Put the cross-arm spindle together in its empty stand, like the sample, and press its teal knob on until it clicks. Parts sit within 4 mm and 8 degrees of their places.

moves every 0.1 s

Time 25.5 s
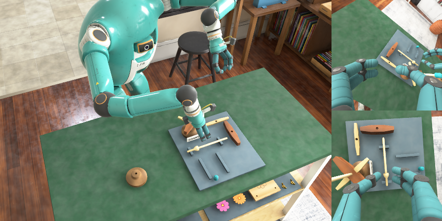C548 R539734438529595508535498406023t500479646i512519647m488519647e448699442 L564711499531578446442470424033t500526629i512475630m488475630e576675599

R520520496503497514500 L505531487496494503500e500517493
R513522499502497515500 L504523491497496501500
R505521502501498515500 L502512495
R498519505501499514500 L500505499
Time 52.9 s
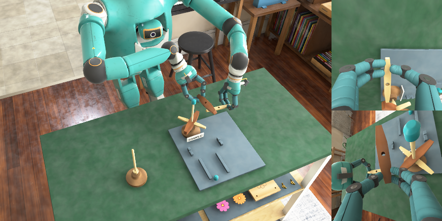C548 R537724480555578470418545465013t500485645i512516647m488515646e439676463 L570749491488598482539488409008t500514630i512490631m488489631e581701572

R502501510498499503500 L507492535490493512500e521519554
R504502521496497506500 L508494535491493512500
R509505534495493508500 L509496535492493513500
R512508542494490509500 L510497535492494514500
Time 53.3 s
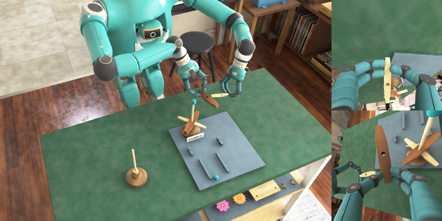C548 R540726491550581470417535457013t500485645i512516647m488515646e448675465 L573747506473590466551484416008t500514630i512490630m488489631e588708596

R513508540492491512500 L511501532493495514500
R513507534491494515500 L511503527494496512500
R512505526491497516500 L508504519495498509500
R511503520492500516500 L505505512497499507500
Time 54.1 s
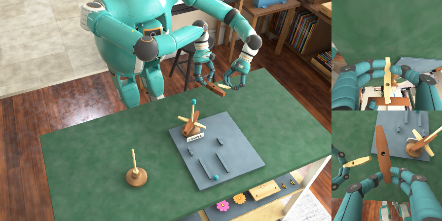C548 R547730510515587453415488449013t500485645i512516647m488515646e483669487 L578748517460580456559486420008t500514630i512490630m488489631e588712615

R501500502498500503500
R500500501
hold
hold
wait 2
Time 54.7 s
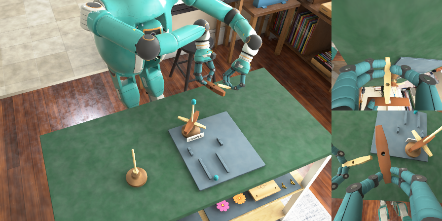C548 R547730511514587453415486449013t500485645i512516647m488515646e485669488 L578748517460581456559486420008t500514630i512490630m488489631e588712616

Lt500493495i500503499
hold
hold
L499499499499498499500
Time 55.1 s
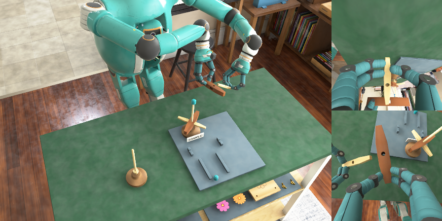C548 R547730511514587453415486449013t500485645i512516647m488515646e485669488 L577748517460581456559486420008t500514630i512490631m488489631e588712615

L498498499498497498500
L498498499498498498500
L498499499499498498500
L498499499499497497500
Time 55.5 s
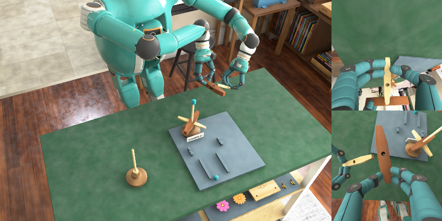C548 R547730510514587453415486449013t500485645i512516647m488515646e485669488 L577748516465581453561482423008t500514630i512490631m488489631e588713617

L498498498498497497500
L498498498498497498500
L497499499499497498500
L497500498499499500500
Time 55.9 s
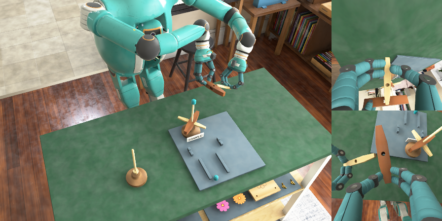C548 R547730511514587453415486449013t500485645i512516647m488515646e485669488 L576747516470581450564478426008t500514630i512490631m488489631e588713619

L496500497498500501500
L496501497
Ri500480491m500484494 L497502498500500500500
hold
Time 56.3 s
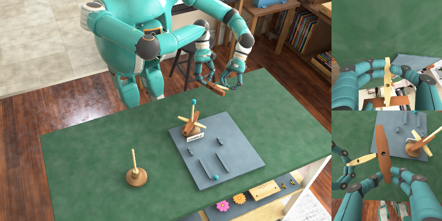C548 R547730510514587452415486449013t500485645i512516647m488515646e485669488 L574747515469580449564478427008t500514630i512490631m488489631e587714618

L500499499502500498500
L501494502506499493500
R500500500500500501500 L503488504510498488500
L503484504511498486500
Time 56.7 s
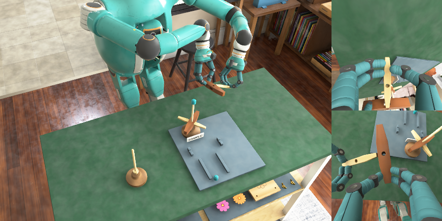C548 R547730510513587452415485450013t500485645i512516647m488515646e485669489 L576744516480588457563478425008t500514630i512490631m488489631e590710615

R501501500500500500500 L503483504511498486500
L502485503510498488500
L500487502508499491500
R500500501 L497491500505499494500
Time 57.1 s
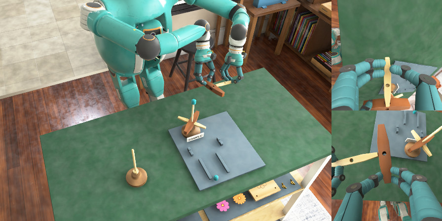C548 R547730510513587452415485450013t500485645i512516647m488514646e485669489 L577738518496595469561478424008t500514630i512490631m488489631e593702607

L496494498503500496500
Rt500520491m500487495 L497496498502500498500
L498497499
hold
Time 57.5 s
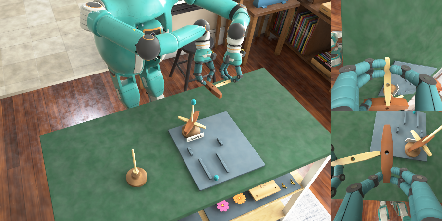C548 R547730510513587452415485450012t500485645i512517647m488513646e485669489 L576737517499596471561478424008t500514630i512490631m488489631e593701604

hold
L499500499
Ri500478490
hold
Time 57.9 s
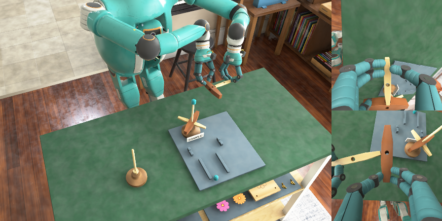C548 R547730510513587452415485450012t500486645i512516647m488512646e485669489 L576737517499596471561478424008t500514630i512490631m488489631e593701604

hold
L503502503500501501500
L507504505500502502500
L507505501499504504500
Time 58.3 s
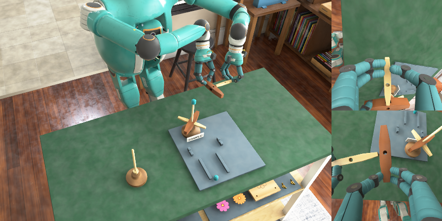C548 R547730511513587452415485450011t500485645i512515646m488513646e485669489 L578738518497596471560479423008t500514630i512490631m488489631e593701606

L505506496498506506500
L503507493498508507500
L503507493498508507500
L503507493498508508500
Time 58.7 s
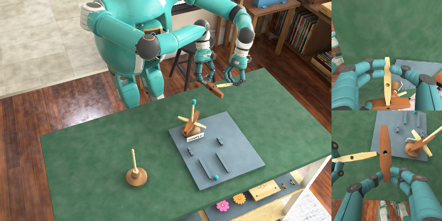C548 R547730510513587452415485449012t500485646i512515646m488513646e485669489 L579741515483594469552482417008t500514630i512490631m488489631e592702606

L503507493497508508500
L503507493497508508500
L503507493498508507500
L503505494498506505500
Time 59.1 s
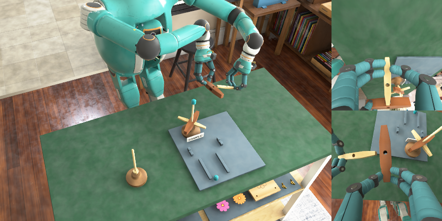C548 R547730510513587452415485449012t500485646i512515646m488513646e485669489 L580744512469590469544485411008t500514630i512490631m488489631e591705604

L502503496499504504500
L501502498499502502500
L500501499499501501500
hold
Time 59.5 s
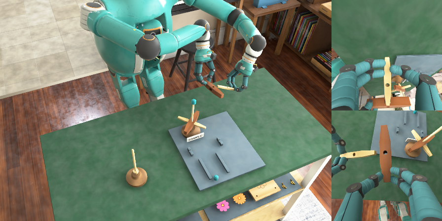C548 R547730510513587452415485449012t500485645i512515646m488513646e485669489 L580745511465588469541485410008t500514630i512490631m488489631e590706603

hold
Li500504497
hold
hold
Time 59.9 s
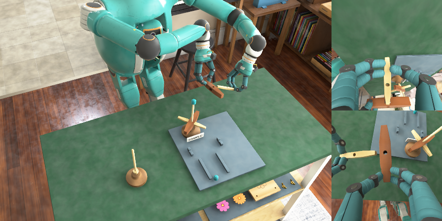C548 R547730510513587452415485449012t500485646i512515646m488513646e485669489 L580745511465588469541485410008t500514630i512490631m488489631e590706603

L498501501500499501500
L496502501500498502500
L496503501500497503500
L496503501499497503500
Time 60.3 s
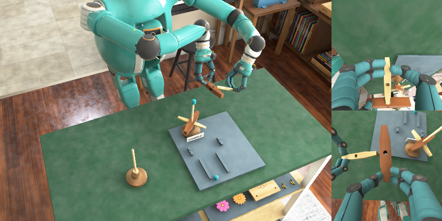C548 R547730510513587452415485449012t500485646i512515646m488513646e485669489 L579746512463587467545486412008t500514630i512490631m488489631e590707604

L496503501499497502500
L496503501499497502500
L495502500499498502500
L495501498499500502500
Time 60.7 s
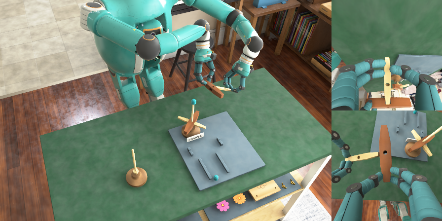C548 R547730510513587452415485449012t500485646i512515646m488513646e485669489 L577747512462585465548486414008t500514630i512490631m488489631e590709606

L496501497
L498501498
L498501499501500500500
L499500499502499498500
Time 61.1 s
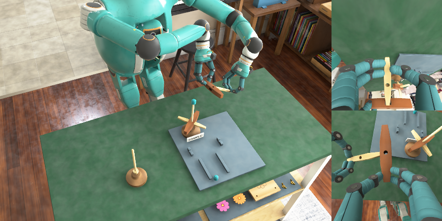C548 R547730510513587452415485450012t500485645i512516646m488513646e485669489 L576747511461586465548487413008t500514630i512490631m488489631e589709605

L501494501505499492500
L503487503508499487500
L504483504509498485500
L503483504509498485500
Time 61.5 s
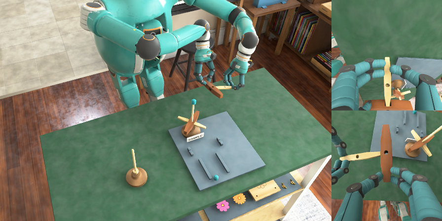C548 R547730510513587452415485450012t500485645i512516646m488513646e485669489 L578742513479595475548488413008t500514630i512490631m488489631e591703601

L501485502508499487500
L499487501507499489500
L497490499505499493500
L496494498503500496500e498498490
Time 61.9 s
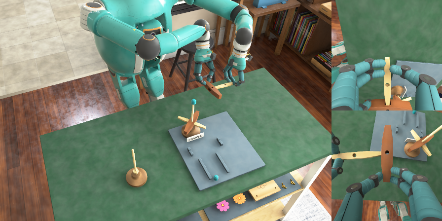C548 R547730510513587452415485450013t500485645i512517646m488513646e485669489 L578737513493598484548489413008t500514630i512490630m488489631e592697595

L496497498
L497498499500500499500
Rt500520490m500489496 L498498499
hold
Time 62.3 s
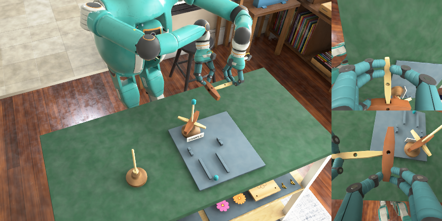C548 R547730510513587452415485450012t500485645i512517646m488512646e485669489 L577736513495599484548488413008t500514630i512489630m488489631e592697594

hold
hold
hold
L503502502500501501500
L508503504500501502500
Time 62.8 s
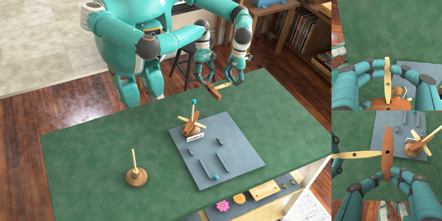C548 R547730510513587452415485450011t500486645i512516646m488512646e485669489 L578737514494599484547489413008t500514630i512489630m488489631e592697594

L507505501498503505500
L504507497496504507500
L502508496496505509500
L501508495496506509500
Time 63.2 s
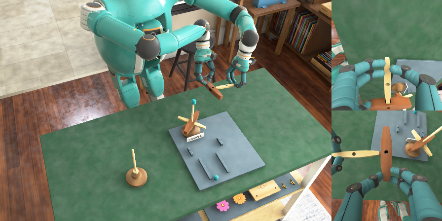C548 R547730510513587452415485449012t500485645i512516646m488513646e485669489 L580740512482596480542489410008t500514630i512489630m488489631e592699597

L501508494495505509500
L501508494495505509500
L502508495495505509500
L502508495495505509500
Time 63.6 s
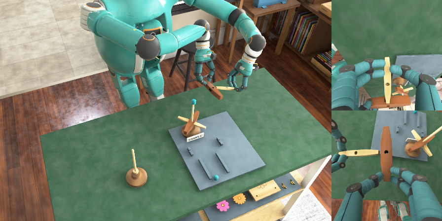C548 R547730510513587452415485449012t500485645i512516646m488513646e485669489 L580743510467591475537488408008t500514630i512489630m488489631e591703598

L501506496497504507500
L500504497498503505500
L500502498
L500502499499500501500
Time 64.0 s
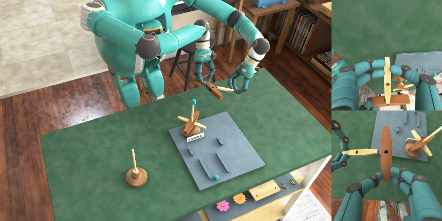C548 R547730510513587452415485449012t500485645i512516646m488513646e485669489 L580745508460588474534487407008t500514630i512489630m488489631e590704597

L500501500
hold
hold
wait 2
R498509503501500499500
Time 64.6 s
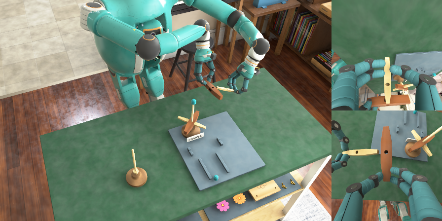C548 R547730511513587452415486449012t500485645i512516646m488513646e485669489 L580745508460588473534487407008t500514630i512489630m488489631e590705597

R495518505502499497500
R492528508504498495500
R490534509505498494500
R489538510505499494500
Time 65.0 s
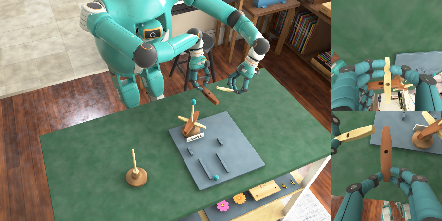C548 R544744514521588458415495447012t500485645i512516646m488513646e482677486 L580745508460588473534487407008t500514630i512489630m488489631e590705597

R490536510505499494500
R492530509504498495500
R495523506502499497500 Li500504499
R497517503501500498500
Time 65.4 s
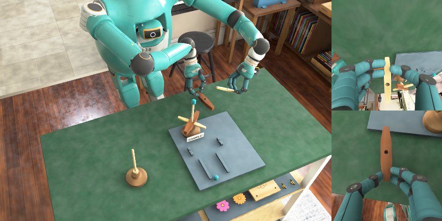C548 R541756517527589462416502446012t500485645i512516646m488513646e479686484 L580745508460588473534487407008t500514630i512489631m488489631e590705597

R499512501
R500509500
R500509500t500515494i500484494m500491497
Rt500505498i500494498m500497499
